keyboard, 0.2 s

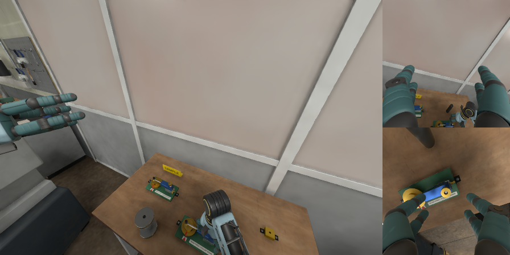R 77 625 225, 0 100 0, 66 0 -75, 74, tips 18 -45 131, 19 45 131, -19 45 131, -19 -44 131. L -279 117 270, 62 7 78, 73 -41 -55, 112, tips 19 66 131, 19 -66 131, -19 -66 131, -19 66 131. Base. Camera 737, 0 50 86, 100 0 0

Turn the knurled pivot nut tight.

R> d12 r25 w10 i8 q7 j2 z14 thumb 1 -8 0 index 0 8 0 middle 0 8 0 ring 0 -9 0
